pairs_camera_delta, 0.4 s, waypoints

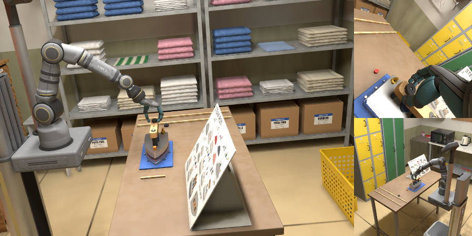R -106 8 1601, 7 93 35, 100 -8 1, 31, tips 13 18 104, 20 61 105, 5 61 106. Base. Camera 728, -9 -93 -36

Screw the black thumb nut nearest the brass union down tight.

position x=+3 y=-1 z=-1 rotation rx=-2.6 ry=-37.4 rz=-15.0 grip=+1 thumb thumb_x=+0 thumb_y=+0 thumb_z=+0 index index_x=+0 index_y=+0 index_z=+0 middle middle_x=+0 middle_y=+0 middle_z=-1 | base forward=+0 left=+0 turn_left=+0.0
